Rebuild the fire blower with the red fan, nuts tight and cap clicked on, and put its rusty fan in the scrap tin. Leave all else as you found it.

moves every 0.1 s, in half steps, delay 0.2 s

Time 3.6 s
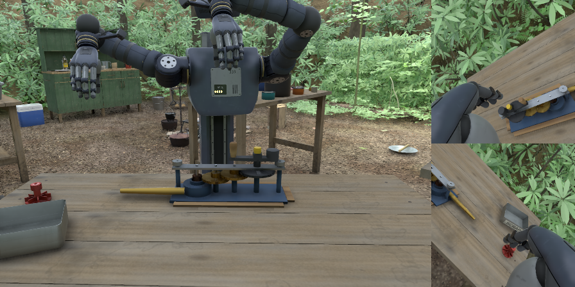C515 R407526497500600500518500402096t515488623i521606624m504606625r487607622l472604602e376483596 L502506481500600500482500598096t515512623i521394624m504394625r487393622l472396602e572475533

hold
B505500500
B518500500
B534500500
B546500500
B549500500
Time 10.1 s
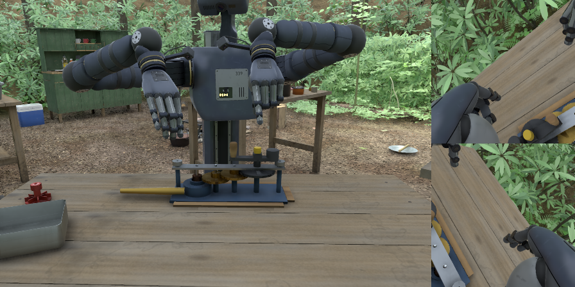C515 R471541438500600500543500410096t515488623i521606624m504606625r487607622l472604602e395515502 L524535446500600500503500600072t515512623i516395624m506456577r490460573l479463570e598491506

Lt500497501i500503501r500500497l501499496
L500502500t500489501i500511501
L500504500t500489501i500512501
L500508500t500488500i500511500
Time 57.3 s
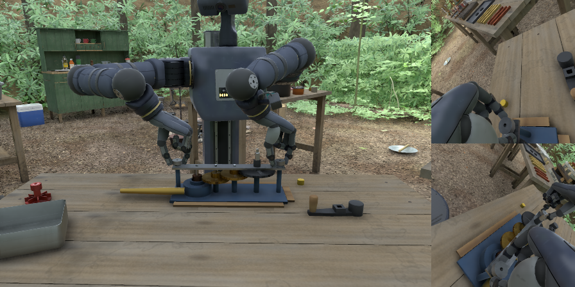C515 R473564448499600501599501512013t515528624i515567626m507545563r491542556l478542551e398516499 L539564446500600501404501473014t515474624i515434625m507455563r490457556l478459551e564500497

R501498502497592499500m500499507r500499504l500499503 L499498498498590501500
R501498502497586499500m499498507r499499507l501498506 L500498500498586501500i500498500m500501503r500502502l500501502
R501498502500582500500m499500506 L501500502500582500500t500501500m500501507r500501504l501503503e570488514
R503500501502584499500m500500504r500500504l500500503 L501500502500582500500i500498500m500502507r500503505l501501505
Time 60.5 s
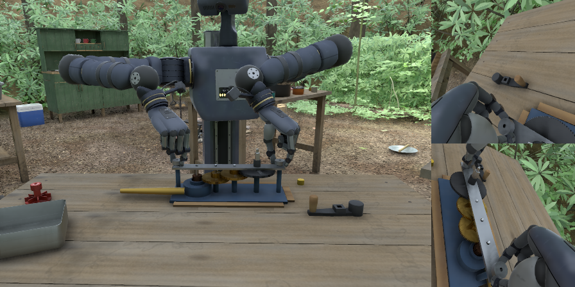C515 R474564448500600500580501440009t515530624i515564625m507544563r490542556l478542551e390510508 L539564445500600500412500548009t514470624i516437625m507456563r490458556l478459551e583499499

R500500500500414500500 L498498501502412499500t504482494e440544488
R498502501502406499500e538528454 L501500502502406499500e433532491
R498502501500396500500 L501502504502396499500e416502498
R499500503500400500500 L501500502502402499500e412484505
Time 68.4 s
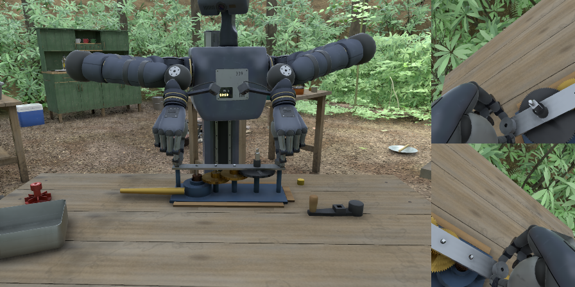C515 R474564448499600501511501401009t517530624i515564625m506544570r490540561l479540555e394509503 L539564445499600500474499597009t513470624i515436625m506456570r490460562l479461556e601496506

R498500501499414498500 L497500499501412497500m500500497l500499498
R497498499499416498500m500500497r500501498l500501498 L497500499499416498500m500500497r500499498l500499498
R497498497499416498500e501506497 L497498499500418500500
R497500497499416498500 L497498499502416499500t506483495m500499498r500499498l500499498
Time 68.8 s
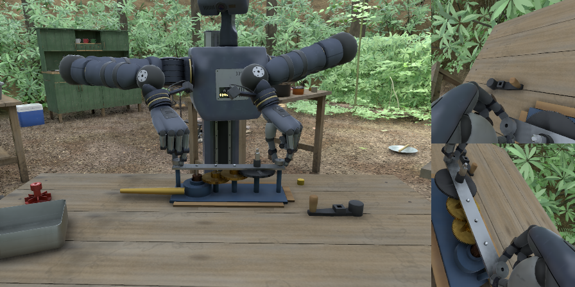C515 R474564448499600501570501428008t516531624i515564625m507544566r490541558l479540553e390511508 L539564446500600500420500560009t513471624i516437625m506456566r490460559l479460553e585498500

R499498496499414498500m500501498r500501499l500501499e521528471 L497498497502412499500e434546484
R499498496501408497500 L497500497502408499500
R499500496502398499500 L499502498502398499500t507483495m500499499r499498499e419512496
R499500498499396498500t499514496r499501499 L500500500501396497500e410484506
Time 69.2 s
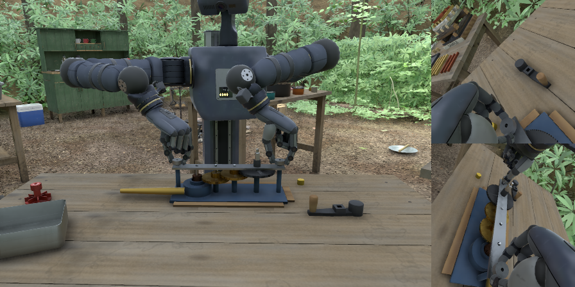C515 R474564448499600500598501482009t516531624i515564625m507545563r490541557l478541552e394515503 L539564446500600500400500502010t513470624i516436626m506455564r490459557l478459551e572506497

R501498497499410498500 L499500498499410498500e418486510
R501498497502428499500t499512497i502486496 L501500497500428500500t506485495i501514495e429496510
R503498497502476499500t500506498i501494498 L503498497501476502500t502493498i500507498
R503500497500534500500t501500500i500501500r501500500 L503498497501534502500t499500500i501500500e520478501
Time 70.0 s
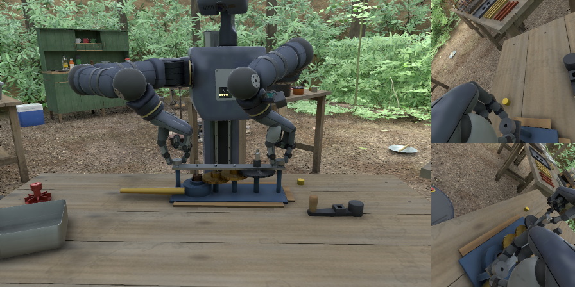C515 R473564448499600500598501520012t516529624i515567625m507545563r491542556l478542551e397516500 L539564446500600501406500465013t513473624i516435626m506454563r490457556l478459551e565499497

R503498501499592498500t500497500m500499503r500498502l500499502 L498498501498590501500i499497500m500502507r500502506l501502505
R501498502499586498500t499497500i500501500m500499506r499499504l501498503 L500498500498584501500m500502507r500501505l500501504
R500498500500582500500m500500506l501498505 L501500502500582500500m500500506l500501502e567490513
R502500499500584500500m500500506r500499506l500499504 L501502502500582500500t501500500m500500504r500500502l500500502
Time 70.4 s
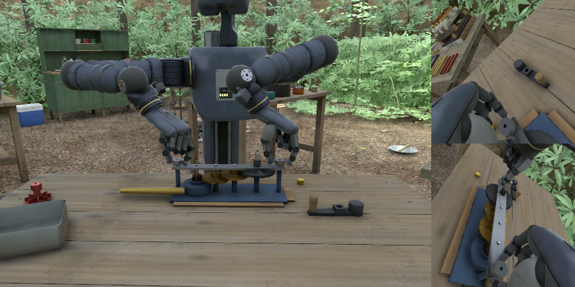C515 R474563448500600500587500451016t516525624i515569625m507544565r491541557l478541552e390513508 L539563445500600500406500535019t514477624i516430626m506456568r490459560l479460554e581496499

R502500499500588500500m500500505r500499505 L502502499501586502500r500500502
R502500499500592500500m500499504r500500504l500500502 L502500499501590502500m500500502r500500502
R501498497500600500500m500500502r500500502 L501498502500598500500r500500502l501500502
R501500497500608500500m500500501l500500502 L500500500500604500500r500500502
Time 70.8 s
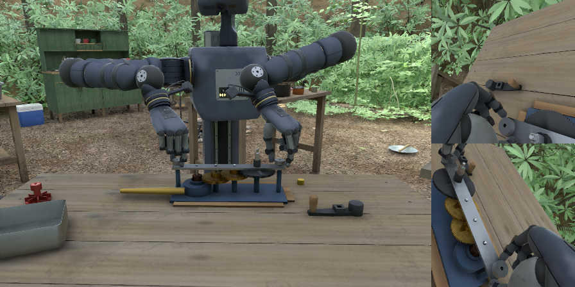C515 R473564448500600501543501410018t515524624i515570625m507544572r490540564l478539557e392512506 L538564445500600501445499583019t515477624i515430626m506457573r490459563l478460557e596495504

R502500499499606503500r500500501 L502500499501602502500
R500500500499598503500l501500501 L504502499501596502500r500501501l500500501
R499500498501590502500t500506500i500494500e571496443 L502500499499588503500t500493500i500508500r500501501
R500502500503582501500t499511500i500489500e571478452 L500500500501582502500t500489500i501512500
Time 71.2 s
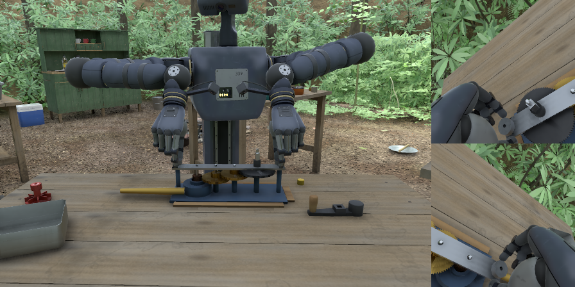C515 R474563448501600500470500405018t515524624i515570625m507544574r490540566l478539559e405512493 L538563446501600501516499599019t515477624i515430626m506457574r490459565l479461559e612498511

R500500500503566501500t499508500i500492500e557466465 L499498498501566502500t500490501i500506500
R498498501501536502500t500502499i500497499r500500499 L500500500499536503500t500501500i500504499
R499500503501512502500t502507497i501491496m500500497r500500497l500500498 L500500500t500494497i501510496m500500498r500500499l501500499
Rt503514495i502486494 Lt500487495i502516495m500500497r500500497l501500497
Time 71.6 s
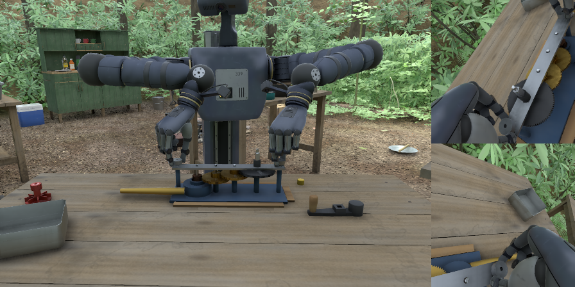C515 R474563448500600500425500433010t514529625i515565626m507544574r490540566l479539559e415508486 L539563445500600500564500577010t516471625i515436626m506457574r490460566l478461559e616503514

Ri502486495m500500497r500500497l501500497 Lt501484495i503517494m500500497
R501496502t502515496i502485496m500500497r500500497 Lt501482495i503517495m500500497r500500497l501500497
R500494500m500500497r500500497l501500498e503484501 L501494502m500500497r500500497
R500492500500488500500m500500497r500500497l500500498e492474507 L501492502502488499500m500500497l500500498
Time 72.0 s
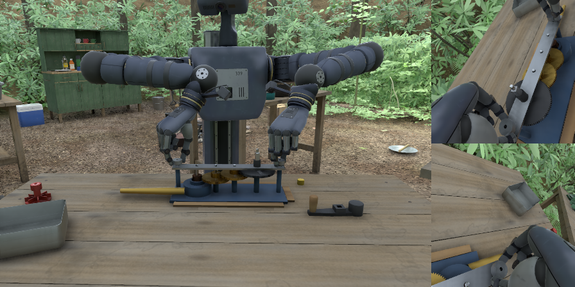C515 R474564448500600500424500435009t515530623i515564624m507544570r490540563l479539556e416508486 L538563445499600500565500576009t516471624i515438625m507456571r490460563l479461556e616503514

R501492502500460500500m500500497r500500497l500500498e472474521 L501494502501460497500m500500497r500500497l500500498
R499494503499434498500e450486536 L501494502499434498500
R499494503499416498500m500500497r500501498l500501498e430510548 L499494503499414498500t501484495i502518494m500500497r500499497l500499498e469476486
R501494502499406498500 L499494503500404500500
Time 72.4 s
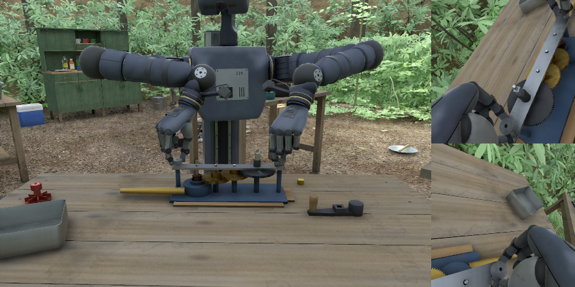C515 R474563448499600501438500421009t515530624i515564625m507544566r491540559l479540554e410504490 L539563445500600501549499587009t515470624i516437626m507456567r490460559l479460554e614499513

R501494502499398498500 L501496502500398500500m500500497l500499498
R501494502499394498500m500501498r499501499l500501499 L501496502499394498500
R501494502499400498500 L501494502499400498500t502484495m500499498r500499499l500499499
R501494502499408498500e465506543 L501494502500408500500
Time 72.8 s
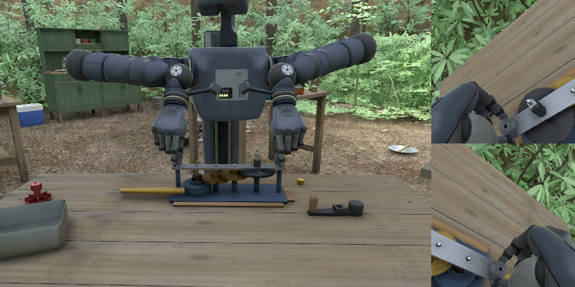C515 R473563448500600501504501400009t516530624i515564625m507544564r491541558l479541552e395508502 L539563445500600501481499598009t514470624i515437626m507456564r490459557l478459552e602496506

R501496502499414498500r500501499 L501498502500414500500
R501496502499418498500 L501502502500416500500i503517494r499498499
R500500500500418500500 L498502501502418499500
R500500500500418500500 L498502501502418499500
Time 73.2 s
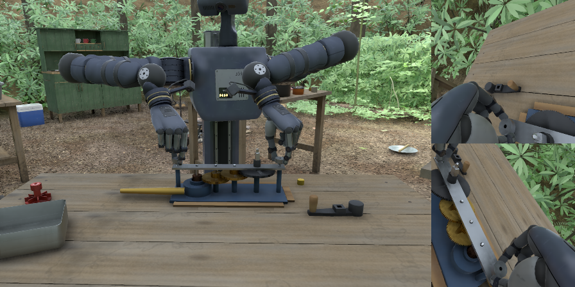C515 R474563448500600500565501424009t515531624i515564625m507545562r490542556l478541551e390510509 L539562445500600500424500565009t515470624i515437626m507455563r490458556l478458551e586497501

R502500499500416500500 L500500500500418500500e441536484
R501500502499412498500e525530465 L501500502500416500500
R501500502500404500500 L501502502502406499500e431526492
R498502501500394500500 L501502502501396497500e411502497
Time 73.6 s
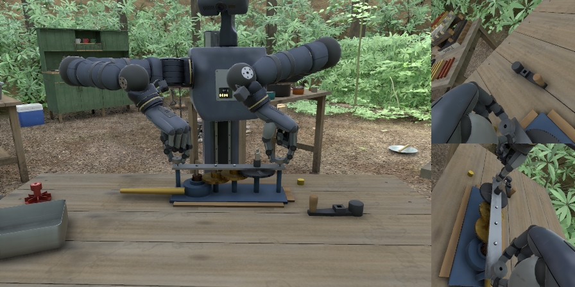C515 R474562448499600500597501474009t515531624i515564625m507545562r490542556l478541551e393513504 L539562445499600500400499509009t515470624i515437626m507455563r490457556l478458551e573503497

R500500500500402500500 L500500500501406497500e415492507
R503498501502424499500 L500496500500426500500e428492508
R501498502500442500500 L500496500498442501500e442496509
R501498502500464500500 L500496500498466501500
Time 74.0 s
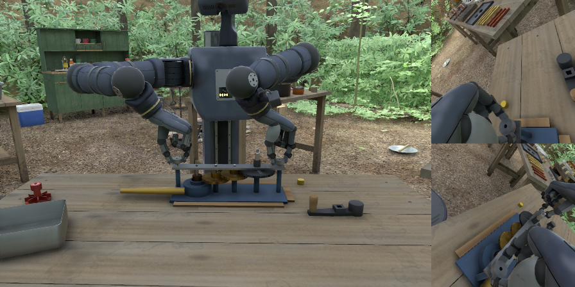C515 R473563448500600500590500543009t515531624i515564625m507545562r490542556l478541551e405516493 L539563446501600501417501444009t515471624i516438626m507455563r490457556l478458551e557503497

L500498500498488501500
L500500500
hold
hold
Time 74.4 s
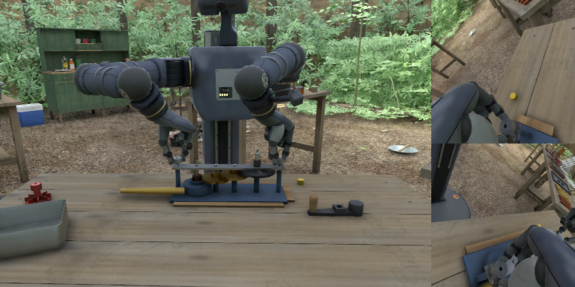C515 R474563448500600501579499561009t515531624i515564625m507545562r490542556l478541551e408516490 L539563445500600500431500427009t515470624i516437626m507455563r490457556l478458551e553503498

R500482500 L500482500e489482506
R500468500500502500500 L500464500e482470509
R503470492498512501500 L498466494500510500500
R506486483500522500500 L498484488500522500500t503483495
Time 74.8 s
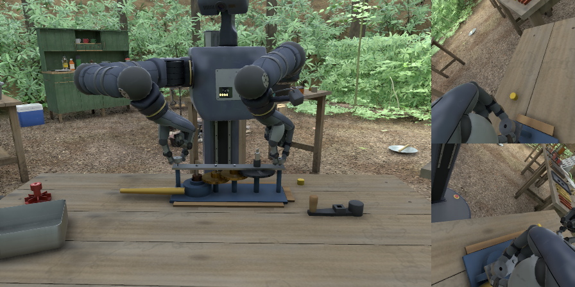C515 R474560448500600501579500561009t515531624i515564625m507545562r490542556l478541551e408515490 L539560445500600500431500428009t515470624i516437626m507455563r490457556l478458551e551500499

R509502473500528500500 L499500481500530500500
R510512469500532500500 L498508477500534500500e497510497
R510516469500534500500 L498512477500536500500e500514496
R510516469500536500500 L498512477500536500500e503512497
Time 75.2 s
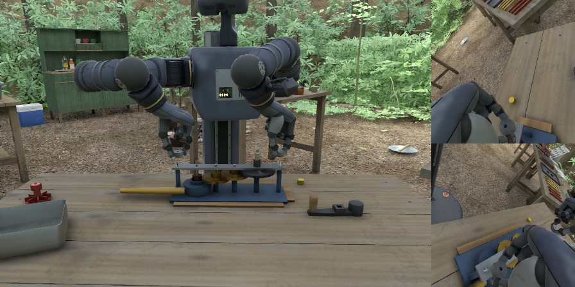C515 R475558444500600501588500547009t515531624i515564625m507545562r490542556l478541551e408515490 L538557442500600500420500440009t516470624i516437626m507455563r490457556l478458551e548500499

R510518470498536501500 L498512477500536500500e504506499
R510518469498536501500 L496514478500536500500e507504497
R510520470499536498500 L496516478500538500500e511504496
R511518468499536498500 L497514475500538500500e512502498
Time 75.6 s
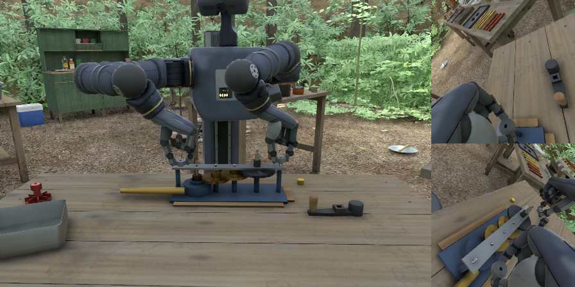C515 R477562437500600501597500523009t515531624i515564625m507545562r490542556l478541551e408516490 L538560437500600501407500463009t516470624i516437626m507455563r490457556l478458551e549502499

R510518469500536500500 L497514475498536501500e518504496
R511516468498536501500 L497514475498536501500e522506496
R512518470498536501500 L498514477500538500500e522506496
R512518470498536501500 L498514477500538500500e524506495
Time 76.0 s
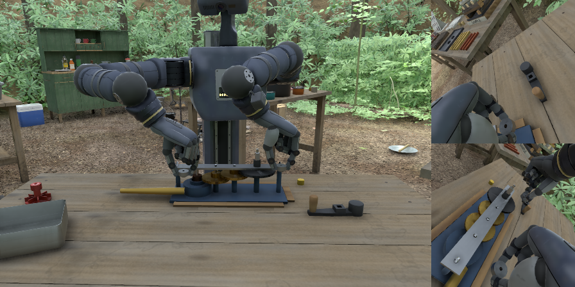C515 R479566430500600501600500496009t515531624i515564625m507545562r490542556l478541551e408517490 L537564432500600500400500490009t516470624i516437626m507455563r490457556l478458551e553504498

R510518470500534500500t500514496r500501499 L498514477498538501500e527506492
R510520470500534500500 L498514477498536501500e526506495
R510520470498534501500 L498514477500536500500e524512495
R508520471498534501500 L498516477500536500500e524514495
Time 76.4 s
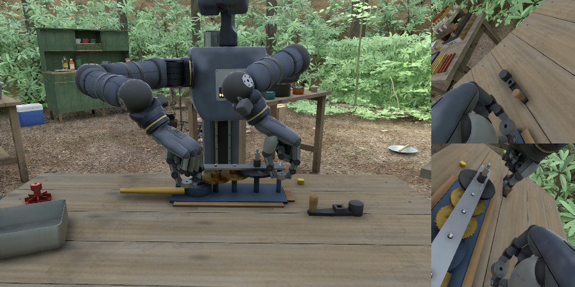C515 R482570423500600501595500470009t515531624i515564625m507545562r490542556l478541551e410517489 L537567427500600500402500518009t516470624i516437626m507455563r490457556l478458551e558505497

R508520471500532500500 L496516478498536501500e528518494
R509524473500530500500 L498514477498536501500e530520495
R507532480498524501500 L498516477500534500500e525520499
R504540488498516501500 L498516477500534500500e523522498
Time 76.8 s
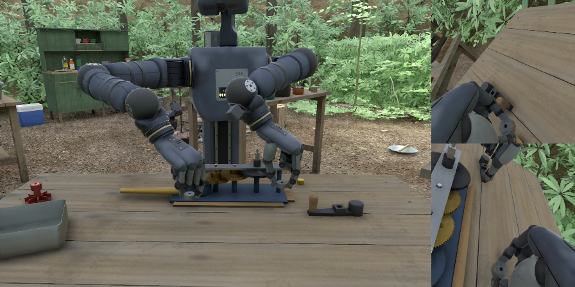C515 R484575417500600501585500448009t514530624i515564625m507545562r490543556l478541551e413516487 L536570422500600500410500544009t516470624i516437626m507455563r490457556l478458551e563509496

R502538495 L494516479501534502500e523524498
R501528497500502500500t501511497i502488496 L499514479498534501500e526524496
R500514500t501504499i501496499e502504499 L499518481498532501500e525526499
Rt500499500i500501500 L499520481498530501500
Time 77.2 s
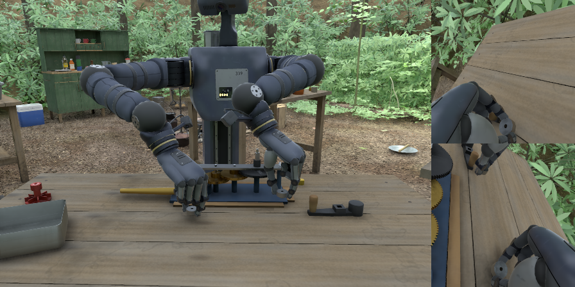C515 R485583415500600500580500440009t514530624i515564625m507545562r490543556l478541551e414519486 L535574417500600501424500565009t516470624i516437626m507455563r490457556l478458551e568514496

Rt500498500i500502500e502500499 L497530486500524500500e513536501
Rt500497500i500503500 L498536490500516500500e507544502
R500500500t500496500i500504500 L500536494500508500500e504540505
Rt500493500i500507500m500499505r500500503l500499502 L501526497t501487496i502513496e498526501
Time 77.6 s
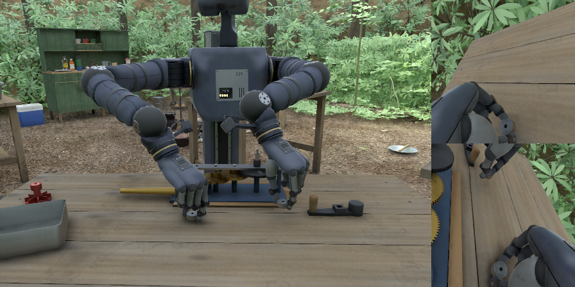C515 R485584415500600501580501439012t514528624i515566625m507545562r490543556l478541551e414518486 L535579414500600501439500579009t516470624i516437626m507455563r490457556l478458551e571521496

Rt501494500m500499506r500499503l500498505 L498514501t500496499i500504499
Rm499500507r500498507l500499504 Lt500501500i500499500
Rm499500506r500499503 L500500500t500502500i500498500
Rt500499500m500500505r500500502l501500502 Lt500503500i500497500
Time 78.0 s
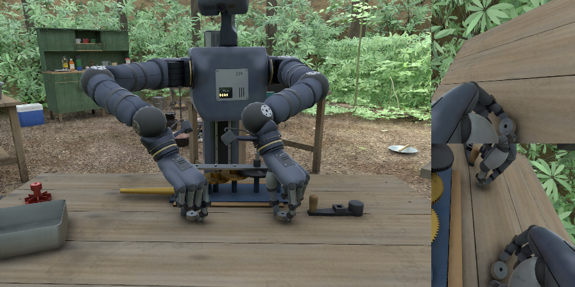C515 R485584415500600501580501440022t515521624i515573625m507544568r490542559l478540555e414518486 L535584413500600500441500580011t516471624i515437626m507455563r490457556l478458551e570525496

Rm500500502r500500502 Lt500504500i500496500
Rm500500502l500500502 Lt500508500i500491500m500501505r500502504l500501504
Rr500500502l500500502 Lt500506500i500492499m500501506r500501503l500501503
Rr500500502 Lm500500506r500502506l501502506
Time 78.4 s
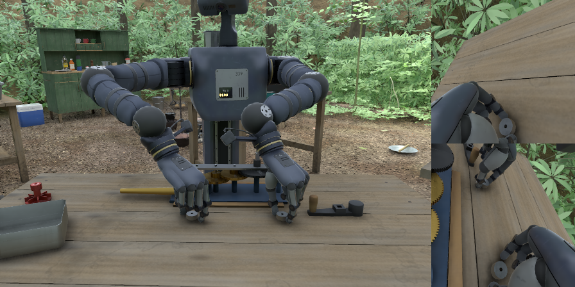C515 R485584415500600501580501440023t515520624i515574625m506544573r490541563l479540557e414518486 L535584413500600500441500580017t515475624i515432626m507455563r490457556l478458551e570525496

Lm499500506r500500504l501501503
R500500500r500499501l500499501 L501500502m499500505r500500504l500500503
R500504500r500499501 L501504502r500500502l500500502
R500508500 L500508500i500501500m500500502r500500502
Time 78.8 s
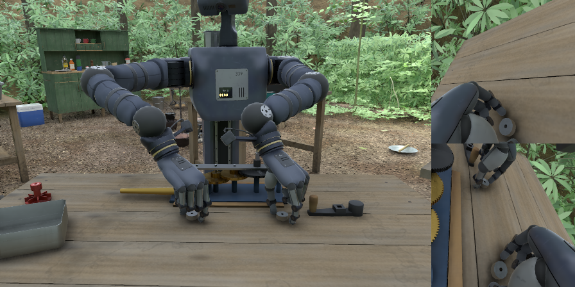C515 R485584415500600501580501440023t515520624i515574625m506544574r490541565l478540559e414518486 L535584413500600500440500580025t515480624i515426625m506456571r490459562l478460557e571525496

Rl501500500 Ll501500501
R500508500500500500500 Lt500495500i500504500r500501502l501500501
Ri500501500 Lt501488498i501510499m500500497r500501499l501500499
Lt501481496i501516497r500500497l501500497
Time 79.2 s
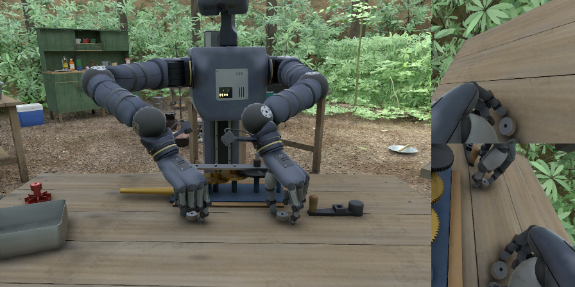C515 R485584414500600500580500439023t515520624i515573625m506544574r490540566l479539560e414519486 L535584413500600500440500580025t515480624i515426625m506456574r490459565l478461559e570525496

R498504501 L502504499t501490498i501509498m500500497
R499486503 L500486500t499511502i499492502m500500502r500500502l500500502
R499466503501502502500t500497501i499504501 L499464503501502502500t499515502i499489502r500501503l500500502
R496446512500510500500i500503500 L502440516501510502500t499515501i499488501r500500502
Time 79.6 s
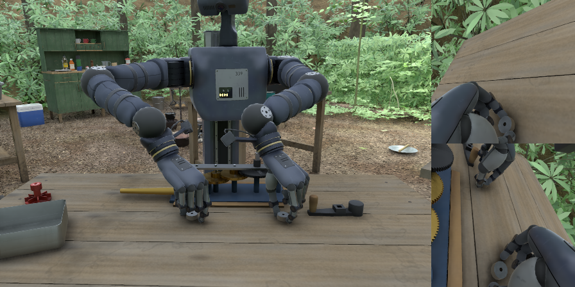C515 R485584415500600500580500439023t515520624i515574625m506544574r490540566l479539560e414519486 L535584413500600500440500580010t516470623i516434624m506456571r490459562l479460556e571524496

R493438526500520500500t500498500 L506432532500518500500t500505500i500496500m500500502r500500501l500500501
R490446536500528500500 L509438546500526500500m500500501
R490458540500532500500 L506450555500532500500
R486470542500534500500i500499500 L508460561500536500500t500499500
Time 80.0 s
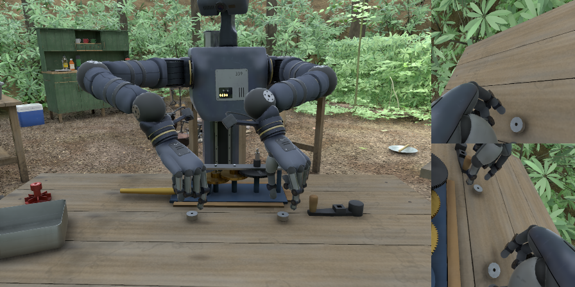C515 R484573418500600500573500432028t515518625i515577625m506544574r490540566l479539560e409511490 L536572417500600500448500585030t515484624i515423626m506457574r490460565l478461559e582517497

R487472544502536499500e473470525 L509466563500538500500
R487474545502536499500e477472524 L511468562503538501500
R487476545501536502500 L509470563503536501500
R485480546501538502500 L508472561500536500500
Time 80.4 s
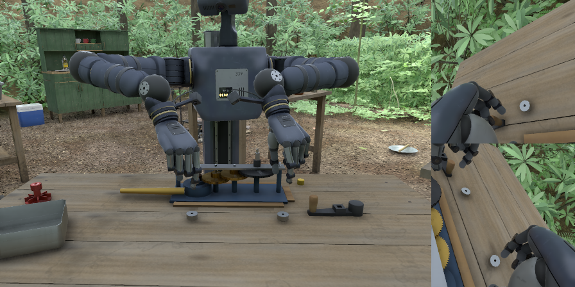C515 R481566427500600500554500416027t515518624i515576625m506544574r490540566l479539560e403505495 L537564430500600499472501596028t515483624i515423626m506457574r490460566l478461559e599512502

R485478544502538499500 L507476557500534500500
R485478544502538499500 L506490545502526499500
R487478545500538500500 L505502530503516501500
R487482544500536500500 L501504515503508501500
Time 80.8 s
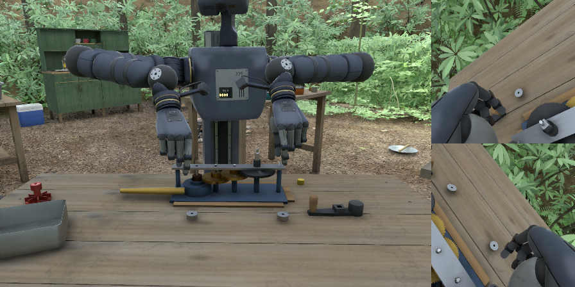C515 R477562437500600500529500404027t515518624i515576625m506544574r490540566l479539560e399503499 L539558443500600499497501600028t515483624i515423626m506457574r490460566l478461559e610510508

R487486539500534500500 L500502504
R490496531501526502500
R493504522501518502500 L500500500500500500500
R498506511
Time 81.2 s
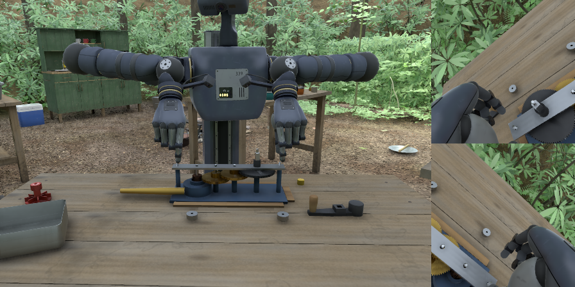C515 R474558446500600499503499400027t515518624i515576625m506544574r490540566l479539560e398502500 L539559446500600500503500600028t515483624i515423626m506457574r490460566l478461559e611510509

hold
hold
hold
hold
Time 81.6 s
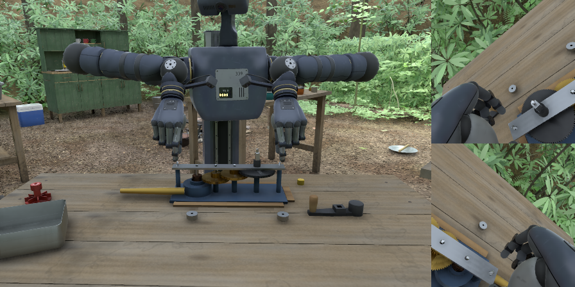C515 R474559448500600500498500400027t515518624i515576625m506544574r490540566l479539560e398502500 L539559446500600500503500600028t515483624i515423626m506457574r490460566l478461559e611510509

R500500500
R500502500e504494499 L501502497
Le503508501
hold
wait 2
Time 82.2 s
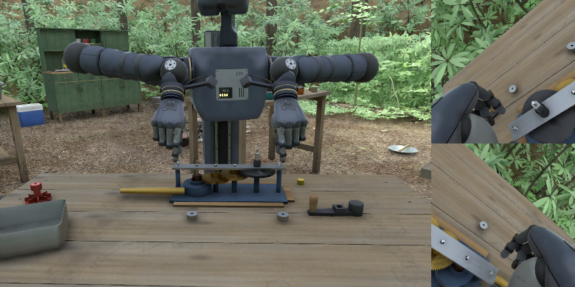C515 R474560448500600500498500400027t515518624i515576625m506544574r490540566l479539560e398502500 L539560446500600501503499600028t515483624i515423626m506457574r490460566l478461559e611512509

R501512502502502499500 L498512501
R498524501 L497524499
R498530501 L497530497
R499530498t500504500i500496500e500508496 L499528498t500496500i500505500
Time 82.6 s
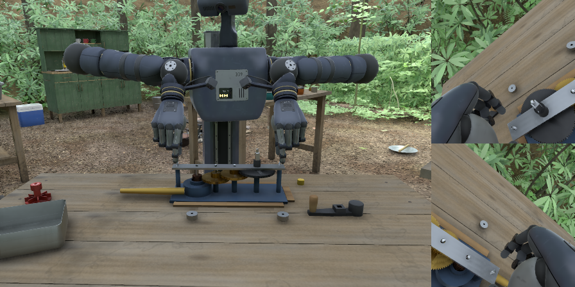C515 R474562448500600501497501400027t515518624i515576625m506544574r490540566l479539560e398503500 L539562446500600500503500600028t515483624i515423626m506457574r490460566l478461559e611513509

R500524500t500512500i500488500e499500498 L500524500t500488500i500513500
R501516502 L501518502i500513500
R501508502t500511500i500489500 L500510500t500489500i500507499
Rt501501499i501497499 Lt500499500i500505499
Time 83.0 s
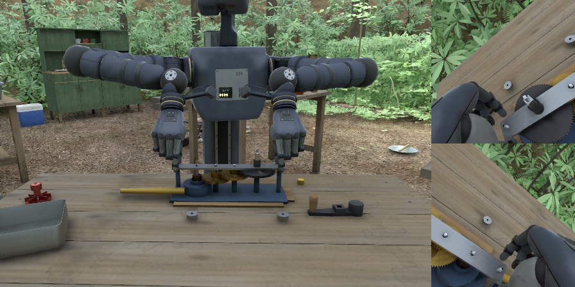C515 R473567448500600501497501400015t515526625i515568626m506544574r490540566l479539560e399504499 L539567445500600501503499600015t515475625i515433626m506457574r490460566l478461559e611515509

R500502500t501507498i501491497m500500498r500501498l500501498 Lt501493498i501510497m500500498r500500499l501500499
Rt501513496i502485495m500500497r500500497l500500497 Lt501487496i502516495m500500497r500500497l501500497
Rt501514496m500500497r500500497l501500497 Lt502484495i503517495m500500497
Rt501516496i502485496m500500497r500500497l501500497 Lt502483495i503517495m500500497r500500497l501500497
R500498500m500500497r500500497 L501496502m500500497r500500497
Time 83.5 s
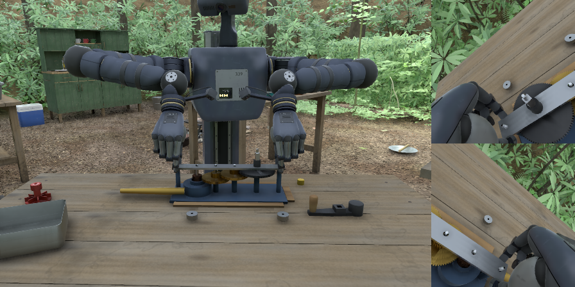C515 R473567448500600501497501400014t515526624i515566625m506544572r490540563l479539557e399504499 L539567445500600500503500600014t515474624i515435625m506456572r490460564l479461557e611515509

R500482500m500500497r500500497l500500498 L500480500t501484496m500500497l500500498
R500462500m500500497r500500497l500500498 L500462500m500500497r500500497l500500498
R500446500 L500446500
R501442502m500500497r499501498l500501498 L499442503m500500497r500499497l500499498
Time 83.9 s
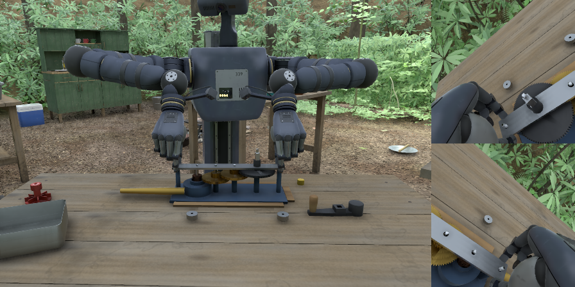C515 R473565448500600501497501400013t515527624i515566625m506544568r491540560l479539554e398503500 L539565445500600501503499600014t515474624i516435625m506456568r490460561l479461555e611513509

R500442500 L500442500
R500448496m500500497r500501498 L500450496m500500497l500499498
R502476476 L502476476m500499498r500499499l500499499
R505508451m500501498r500501499l500501499e515494484 L504508454
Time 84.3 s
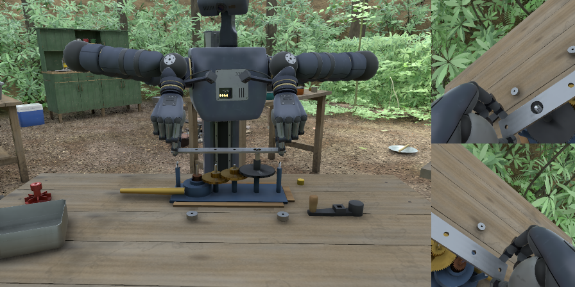C515 R473553448500600501497501400013t515527624i515566625m507544565r490541558l479540552e398499501 L539553445500600500503500600014t515474624i516435625m506456565r490459558l478460552e611508509

R506540431 L507540433
R509556422500498500500 L509556422t502484496r499499499l500499499
R509564422r499502499 L509564422
R507564422 L508564424
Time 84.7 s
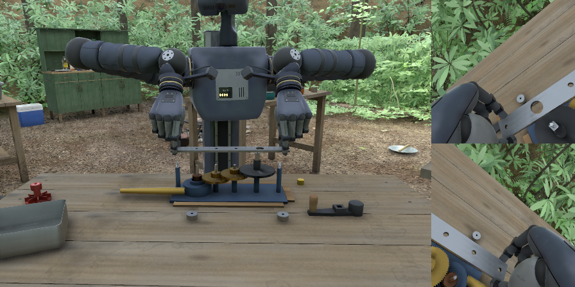C515 R475557437500600501497501400014t515527624i515566625m507545562r490542556l478541551e403500496 L540557434500600501503499600014t515474624i516435625m506455563r490458557l478459551e606511506

R507564427e539526466 L507564427
R507564433e541524467 L507562433
R506560453 L506562453
R503556475 L503558473
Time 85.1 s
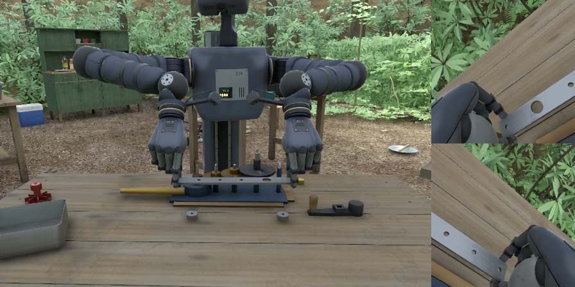C515 R477570420500600501498501400014t515527624i515566625m507545562r490543556l478541551e412506488 L542570418500600501503499600014t515474624i516435625m506455563r490458556l478458551e596519501

R501542491 L500542489
R499528498t501511497i502488497 L499526498t501488497i502513497r500499500
R501514502t501504499i501496499 L501514502t500496499i500504499
Rt500499500i500501500 Lt500501500i500499500r500501500
